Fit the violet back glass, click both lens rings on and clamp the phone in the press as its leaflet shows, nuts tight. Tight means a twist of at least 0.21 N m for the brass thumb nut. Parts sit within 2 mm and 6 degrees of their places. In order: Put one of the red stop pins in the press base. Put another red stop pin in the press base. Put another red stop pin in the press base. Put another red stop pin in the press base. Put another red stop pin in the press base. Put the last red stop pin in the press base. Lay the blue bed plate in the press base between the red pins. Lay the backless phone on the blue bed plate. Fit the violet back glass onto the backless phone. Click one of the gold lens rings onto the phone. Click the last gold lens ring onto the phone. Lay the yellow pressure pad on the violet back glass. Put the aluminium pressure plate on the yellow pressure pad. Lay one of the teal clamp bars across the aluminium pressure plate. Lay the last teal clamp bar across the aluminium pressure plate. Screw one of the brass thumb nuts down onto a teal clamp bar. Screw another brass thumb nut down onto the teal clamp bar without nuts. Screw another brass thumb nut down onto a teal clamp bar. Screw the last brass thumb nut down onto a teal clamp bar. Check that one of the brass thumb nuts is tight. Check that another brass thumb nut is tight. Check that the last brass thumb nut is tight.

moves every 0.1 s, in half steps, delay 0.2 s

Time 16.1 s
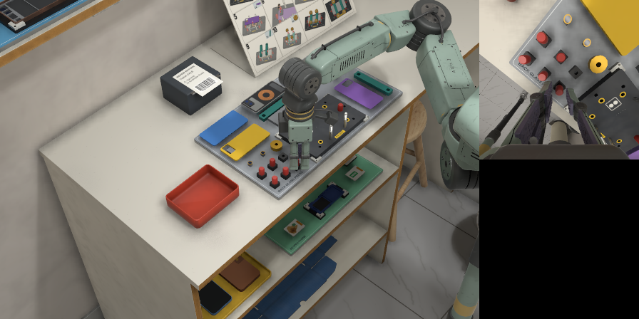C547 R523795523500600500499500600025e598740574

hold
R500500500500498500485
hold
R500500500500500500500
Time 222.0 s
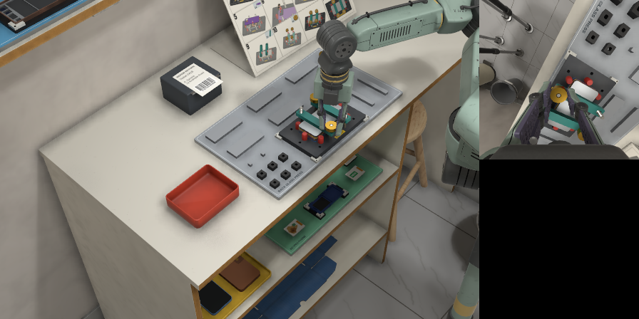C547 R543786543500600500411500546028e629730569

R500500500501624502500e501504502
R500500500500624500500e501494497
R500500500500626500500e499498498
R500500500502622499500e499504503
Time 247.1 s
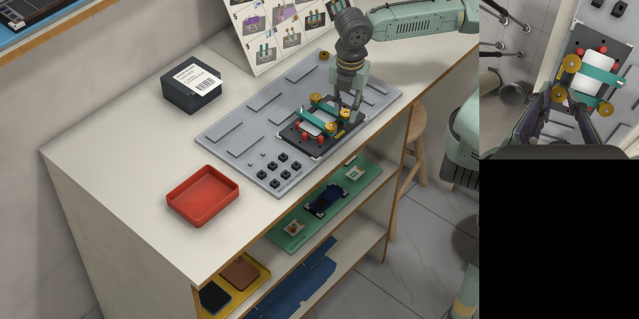C547 R553785553500600500419500559027e643731566

R498500501502624499500e500498500
R498500501502624499500e499502503
R498500501501624502500e500502500
R498500501501624502500e501506502
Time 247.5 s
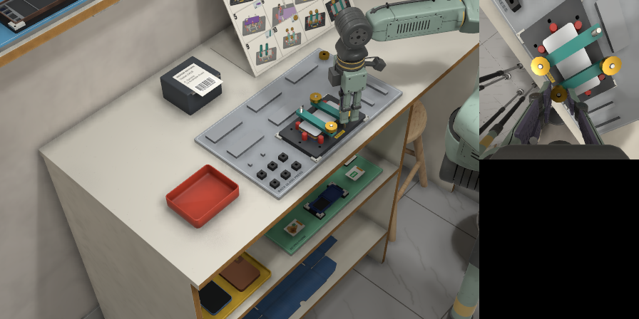C547 R553785553500600500497500600027e642731565

R498500501503626501500e501494497
R498500501502624499500e497494499
R498500501502624499500e499504503
R498500501503624501500e500500500
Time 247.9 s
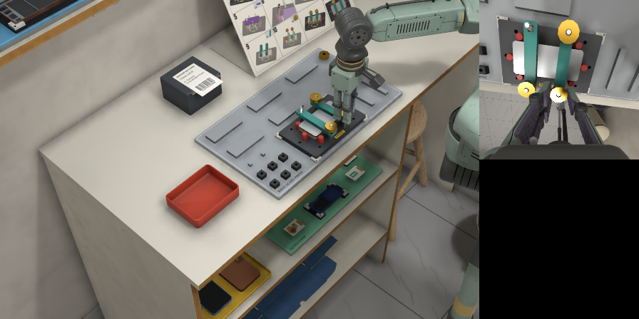C547 R553785553500600500576500565027e643731565

R498500501503626501500e500500500
R499500503502626499500e501492497
R499500503500624500500e500498500
R499500503500626500500
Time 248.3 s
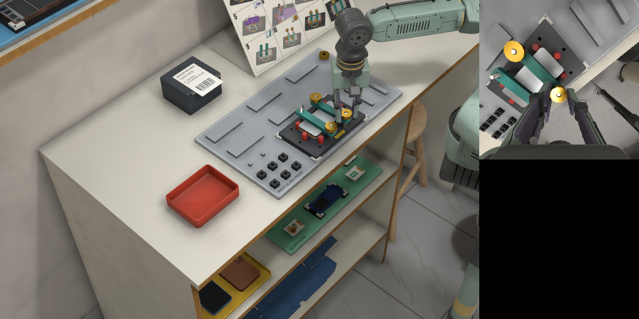C547 R553786553500600500598500482027e643731565

R501500502502616499500
R501500502502572499500
R501500502502528499500
hold
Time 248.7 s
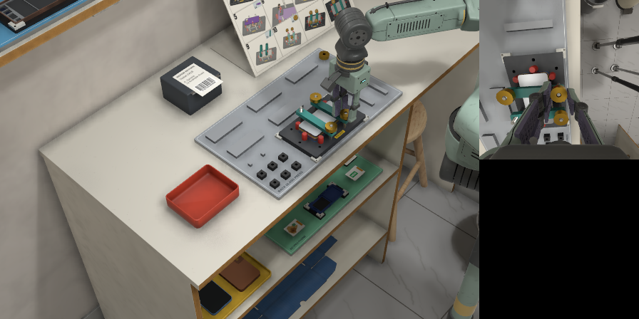C547 R553786553500600500552500415027e643725563

hold
R501500502500450500510
R501500502500400500508
R501500502500376500500e492558526
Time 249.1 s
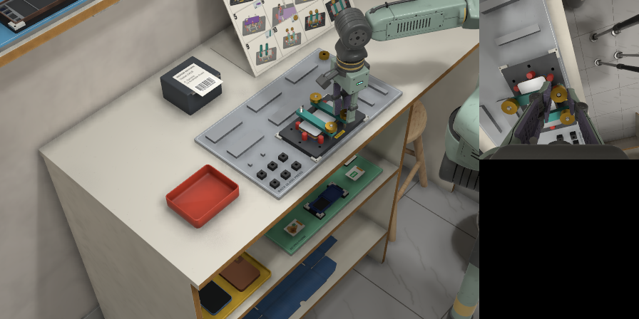C547 R553786553500600500550500413028e643727564

R500500500502374499500
R500500500502378499500
R500502500499378498500e493532514
R500502500499378498500e494510505
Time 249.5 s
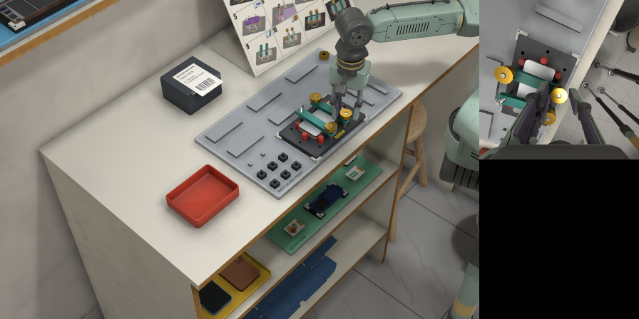C547 R553785553500600500599500484035e641740569

R500500500500374500500e501492497
R498500501500378500500e500498500
R500500500500376500500e501494497
R500500500500376500500e499496498
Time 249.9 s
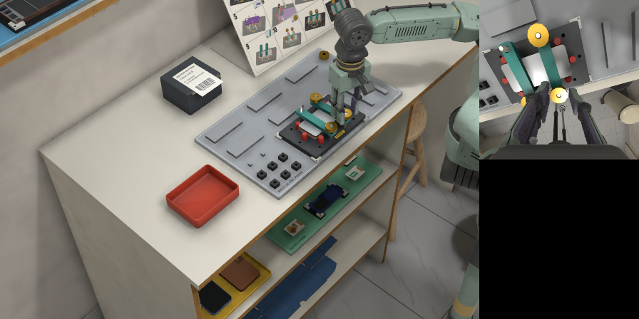C547 R553786553500600500582500557035e641741569

R500500500500376500500e500500500
R498500501500374500500e496502502
R498500501500374500500e495506502
R500500500500376500500e499496498
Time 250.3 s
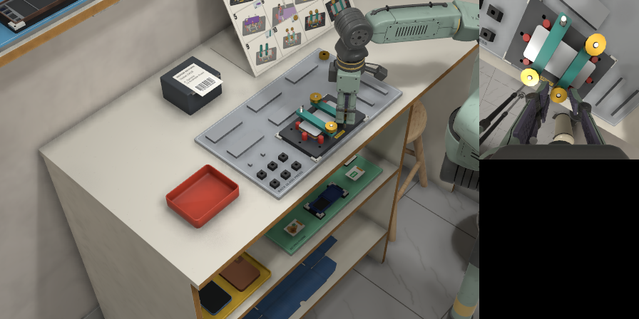C547 R553786553500600500496500600035e641741569

R500500500500376500500e498502501
R500500500500378500500e499494498
R499500498500378500500e500500500
R502500499500378500500e499498498
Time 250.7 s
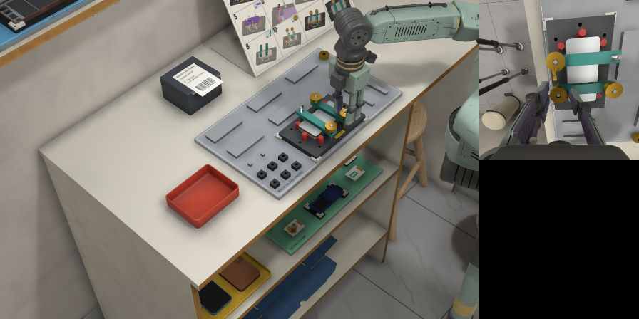C547 R553786553500600500419500558035e641741569

R500500500500376500500e499508503
R500500500500376500500e498502501
R500500500500376500500e499496498
R502500499500376500500e502500499
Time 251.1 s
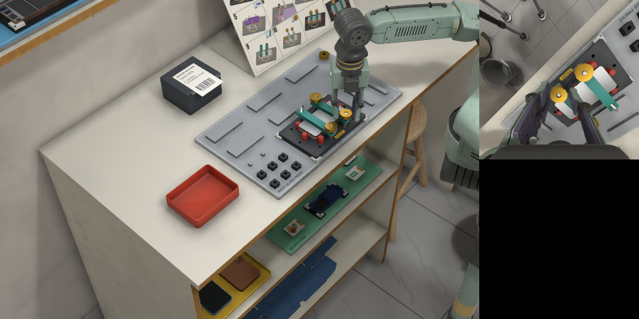C547 R553786553500600500404500473035e640741570

R500500500500392500487
R500500500500474500500e498502501
R500500500500568500500
R502500499500614500500e511446480
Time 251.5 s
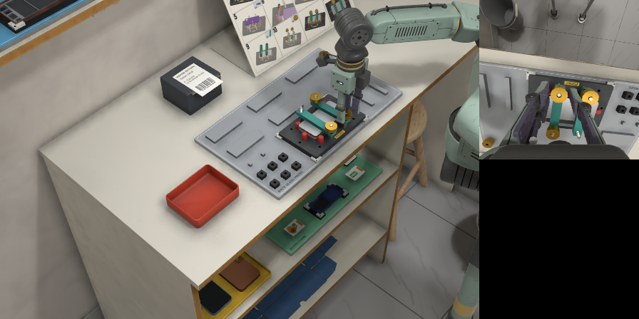C547 R553786553500600500451500413031e640742570

R499500498500624500500e511438475
R499500498500628500493e506452480
R499500498500624500504e502478490
R499500498500626500500e500498500
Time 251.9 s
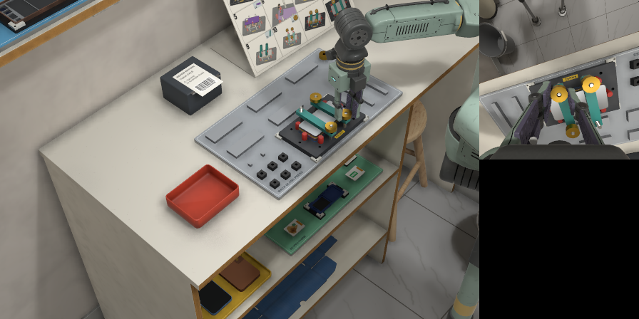C547 R553786554500600500403500474028e642732566

R499500498500622500500
R497500499500626500500e498498501
R497500499501624502500e500510504
R497500499501624502500e501504502
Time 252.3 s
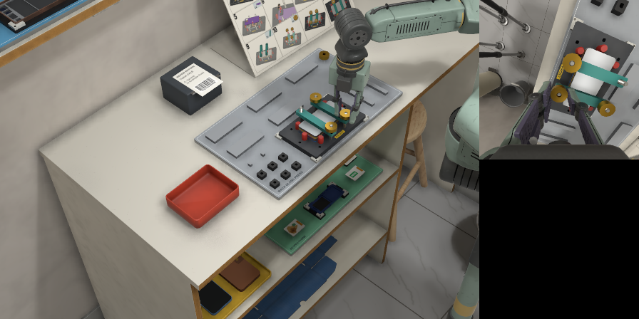C547 R553786554500600500420500559028e642730565

R497500499501624502500e501504502
R498500501501624502500e501496497
R496500502501626502500e500500500
R496500502501626502500e502500499
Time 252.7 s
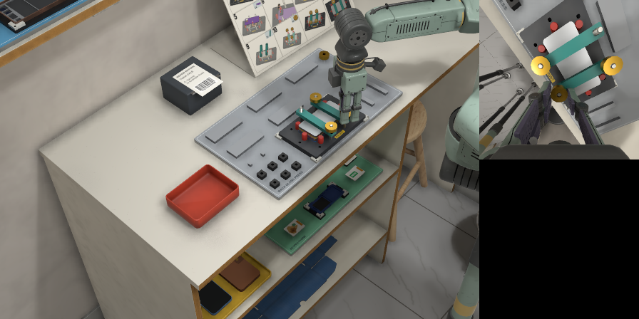C547 R554786553501600500495500600028e643731565

R496500502503624501500e500500500
R499500503503624501500e499506503
R499500503503624501500e500500500
R499500503501626502500e499498498
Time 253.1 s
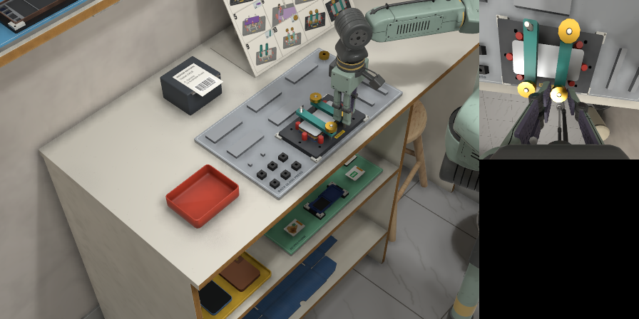C547 R553786553500600500568500574028e643730565

R499500503500626500500e500500500
R499500503500628500500e500500500
R501500502502626499500e501504502
R501500502502624499500
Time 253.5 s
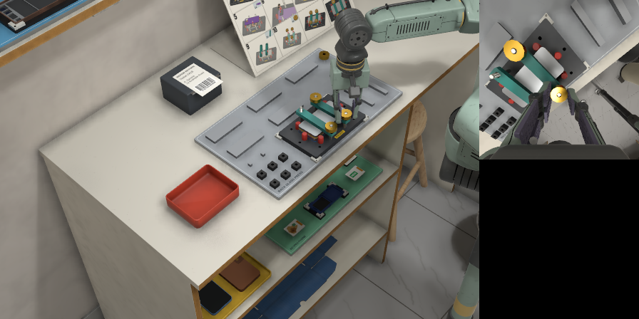C547 R553786553500600499598500482028e643731565

R501500502502616499500
R501500502502572499500
R501500502500528500500
R503500501500506500500
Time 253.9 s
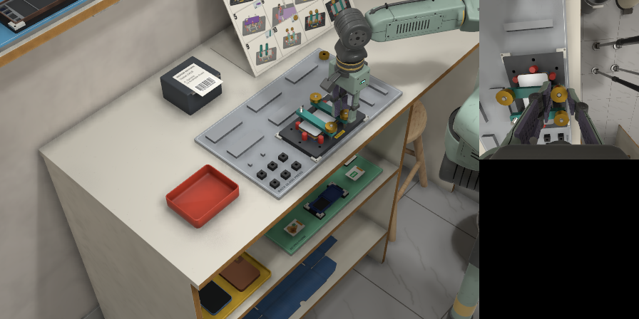C547 R553786553500600500558500419028e643727564

hold
hold
R501500502500450500510
R501500502500400500507e495548524
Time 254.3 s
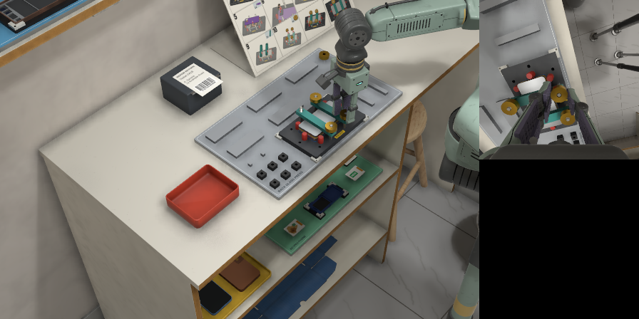C547 R553786553500600500547500412028e643726563

R500500500500376500500
R500500500502376499500
R500500500502374499500e486554522
R500500500499378498500e497518508
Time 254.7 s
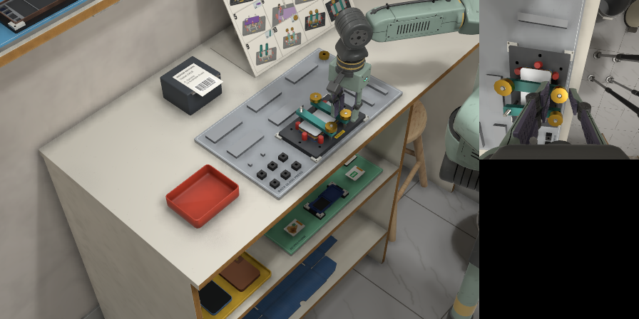C547 R553786553500600500592500461035e642737568

R500500500499376498500e498512505
R500500500500378500500e498502501
R498500501500374500500e499506503
R501500502500374500500e499496498
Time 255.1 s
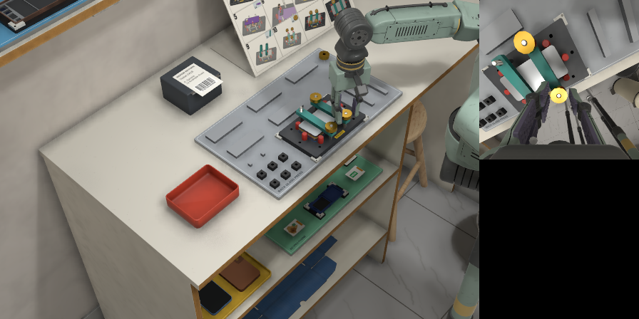C547 R553786553500600500588500547035e641741569

R500500500500378500500e499496498
R500500500500378500500e502498499
R498500501500376500500e499492498
R498500501500376500500e496502502
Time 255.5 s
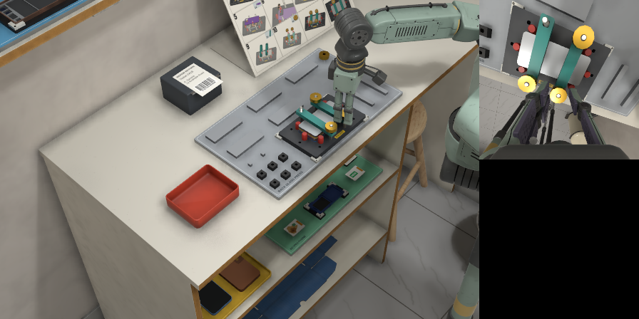C547 R553786553500600500518500598035e641741569

R500500500500376500500e500500500
R499500498500376500500e497510503
R500500500500376500500e499496498
R500500500500376500500e502498499
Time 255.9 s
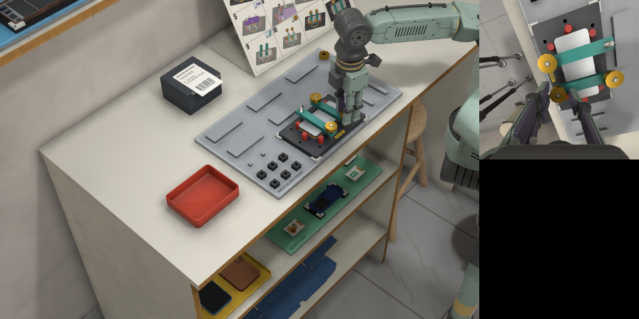C547 R553786554500600500434500576035e641741570

R500500500500378500500e504494498
R499500498500378500500e497506503
R500500500500376500500e498502501
R500500500500378500500e499496498
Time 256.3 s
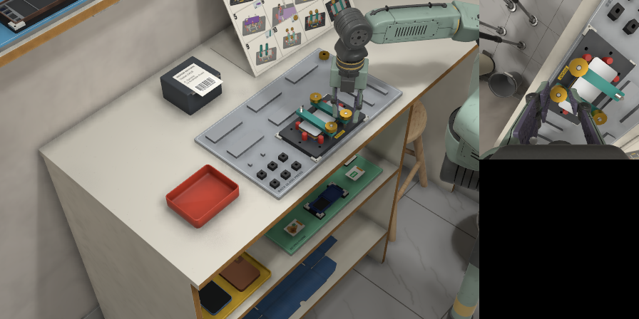C547 R553786553500600500400500495035e640741570

R502500499500376500500e500502500
R502500499500392500487e496520506
R500500500500474500500
R498500501500566500500e506468489
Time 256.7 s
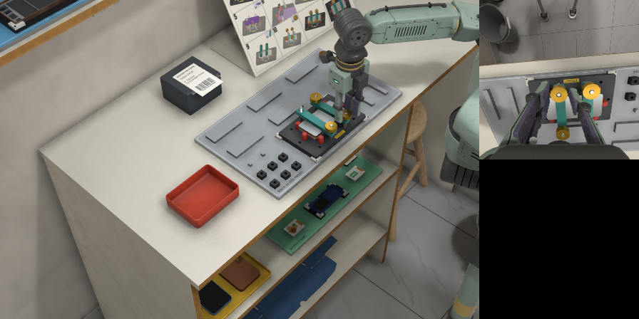C547 R553786553500600500440500420035e640742570

R500500500500614500500e513444479
R500500500500622500500e512442477
R500500500500626500500e507456482
R500500500500626500494e504476489
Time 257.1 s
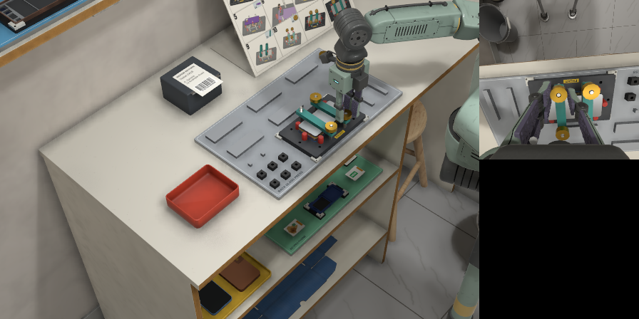C547 R553786553500600500412500453028e642734567

R500500500500624500500e502500499
R500500500500626500500
R500500500500622500500e500500500
R500500500500626500500e500500500
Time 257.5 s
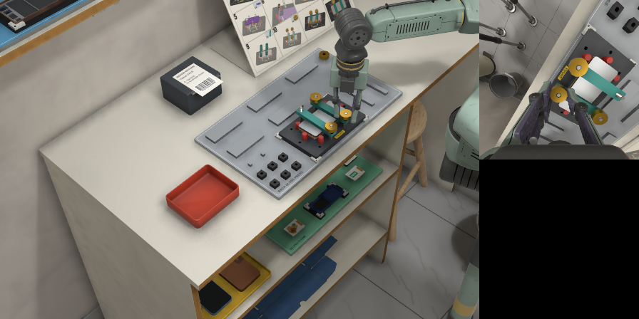C547 R553786554500600500408500540027e643731565

R500500500500624500500e498502501
R498500501500624500500e497506503
R498500501500624500500e498500501
R498500501500624500500e498500501
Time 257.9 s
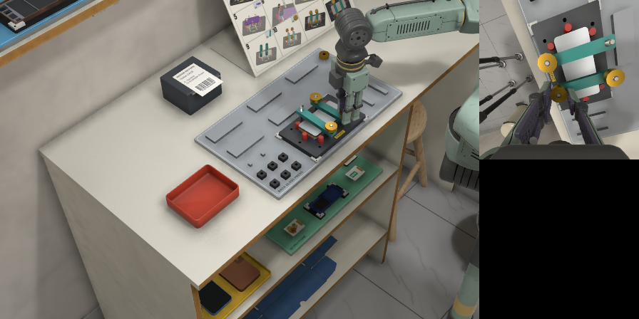C547 R553786553500600500474500597027e643731566

R498500501502626499500e500498500
R498500501502626499500e497496499
R498500501503626501500e499506503
R498500501503626501500e500500500
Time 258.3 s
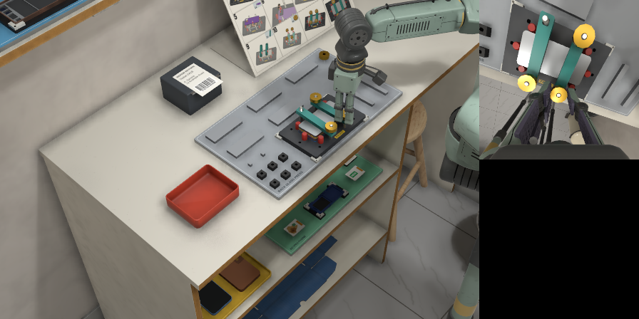C547 R553786553500600499559500581027e643731565

R498500501503626501500e499498498
R498500501502624499500e500498500
R499500503502624499500e499492498
R499500503500624500500e500498500
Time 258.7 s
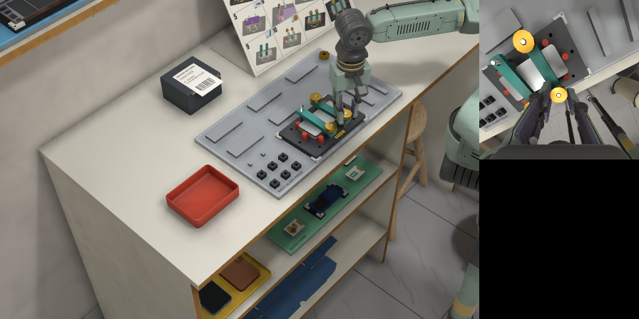C547 R553786553500600500600500504027e643731565

R499500503502626499500e502486495
R499500503502614499500
R499500503502576499500
R501500502500530500500
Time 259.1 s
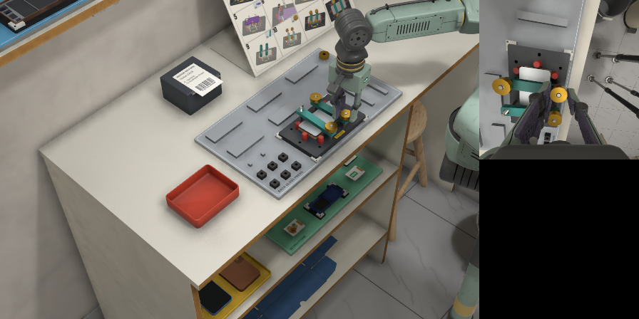C547 R553786553500600500566500425027e643728564

hold
hold
R501500502502452499510
R501500502502406499508e496540519
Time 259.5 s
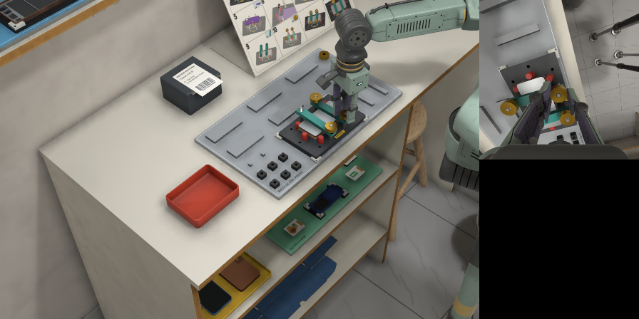C547 R553786553500600499547500412027e643726563

R501500502500386500500
R501500502500386500500
R498500501499384498500e488552523
R500502500499386498500e491536515
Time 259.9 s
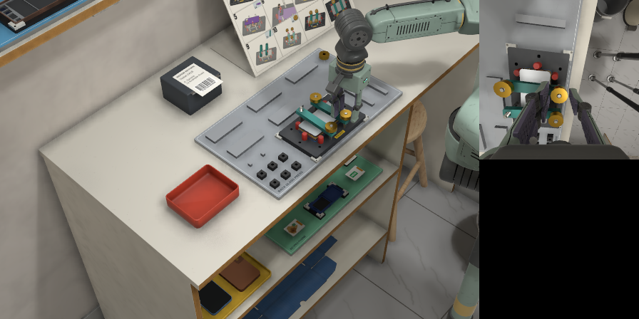C547 R553786553500600500590500457036e642737568

R500502500500386500500e495512504
R500500500500386500500e501492497
R500498500500384500500e499494498
R500500500500384500500e502498499
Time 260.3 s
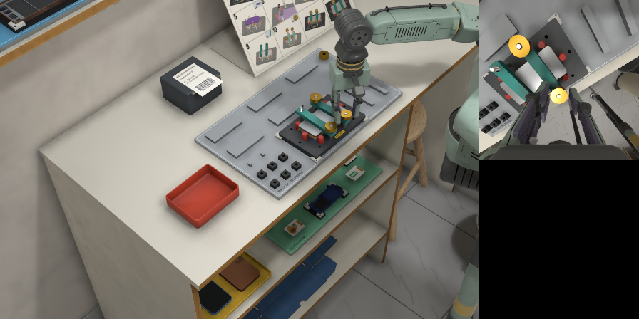C547 R553786553500600500593500537036e641741569

R498500501500386500500e496502502
R500500500500384500500e500500500
R500500500500384500500e498504501
R500500500500386500500e500500500
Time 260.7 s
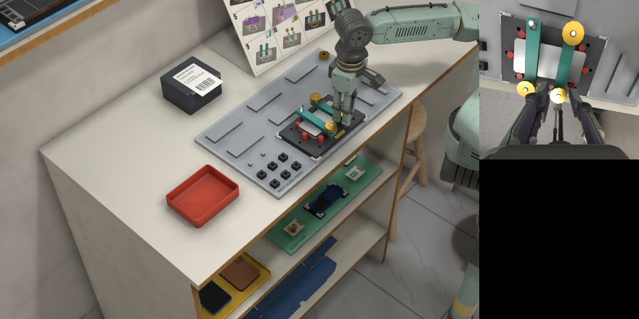C547 R553786554500600500535500594036e641741569

R498500501500384500500e496502502
R498500501500382500500e498498501
R500500500500386500500e498502501
R500500500500386500500e500500500
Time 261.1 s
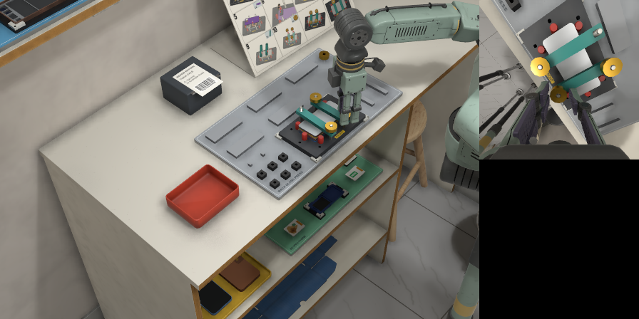C547 R553786554500600500453500589036e641741570

R499500498500384500500e496504502
R500500500500384500500e500498500
R500500500500384500500e500500500
R500500500500402500486e504482494
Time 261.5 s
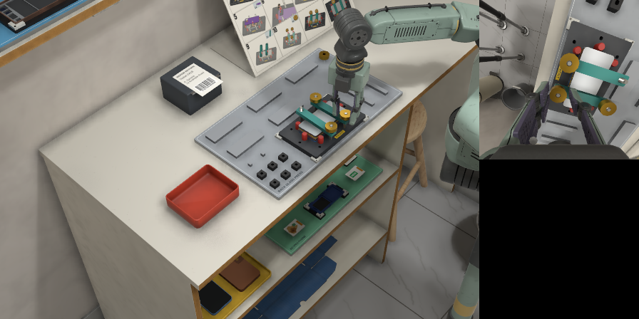C547 R553786553500600500403500525036e640741570

R500500500500476500500e509462485
R502500499500562500500e513448479
R502500499500608500500
R499500498501616502500e504476489
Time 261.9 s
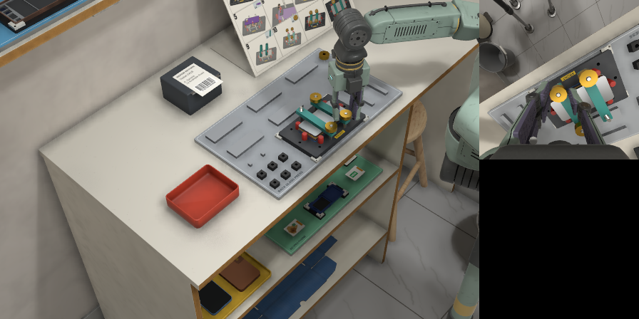C547 R553786554500600500401500485029e642735567

R497500499501616502500
R497500499501618502500e501496497
R497500499501618502500e499500498
R498500501501616502500e496506502
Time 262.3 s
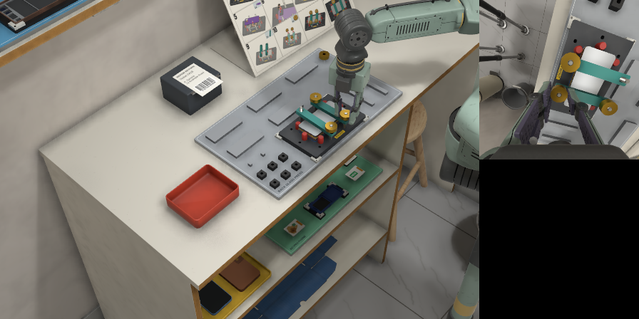C547 R553786554500600500422500563028e643730565

R496500502501616502500e499506503
R496500502501616502500e500500500
R496500502501616502500e497498499
R496500502503616501500e501494497
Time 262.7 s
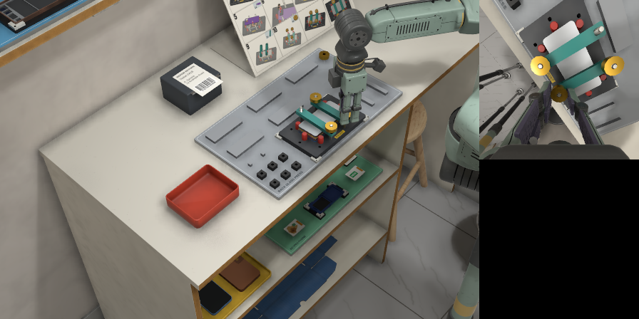C547 R554786553501600500494500600028e643731565

R497500503503616501500e499504503
R497500503503618501500e500500500
R497500503503616501500e498502501
R497500503503616501500e499506503
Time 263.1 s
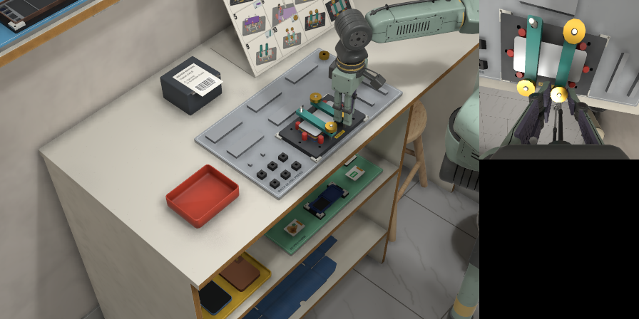C547 R554786553500600500562500578028e643731565

R499500503502616499500e500498500
R500500504502616499500e497494499
R500500504502616499500e501492497
R500500504502618499500e501502502
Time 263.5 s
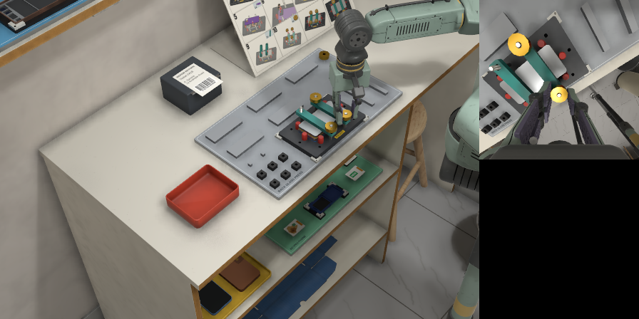C547 R553786553500600500600500497028e642731565

R502500504502616499500
R501500502502610499500
R501500502502570499500
R501500502502528499500
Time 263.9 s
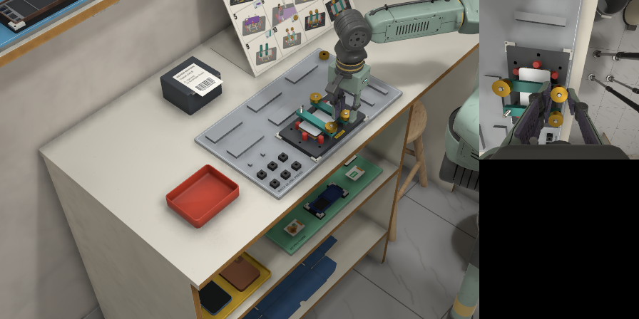C547 R553787553500600499565500424028e643728564

hold
hold
R503500501502502499510
R503500501502502499508
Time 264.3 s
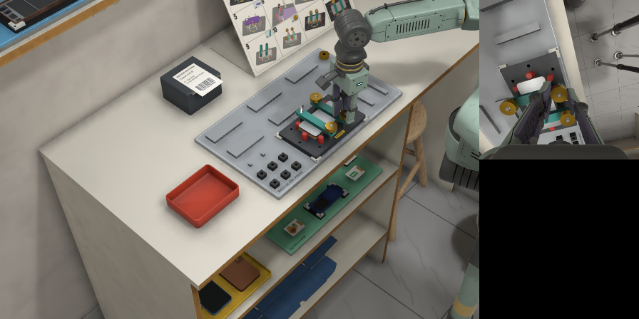C547 R553787553500600499548500412028e643726563

hold
hold
hold
R498496501
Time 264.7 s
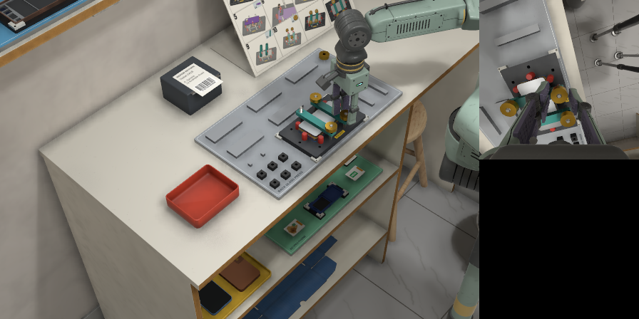C547 R553787553500600500547500412036e643726563

R496490500500498500500
R497482499
R498476505500494500505
R498480529500468500500
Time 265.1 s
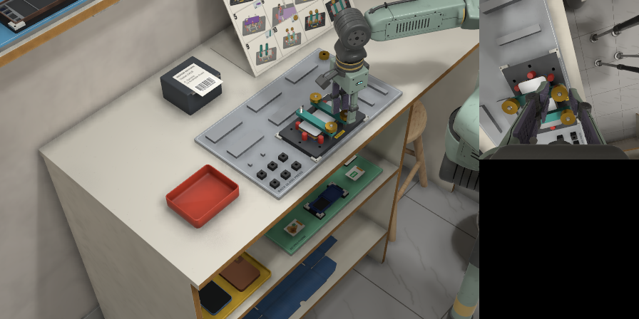C547 R553785553500600500548500412036e642725563

R495486553498436501500
R493494569498418501500
R495496572500416500500
R494498570502414499500e485540520
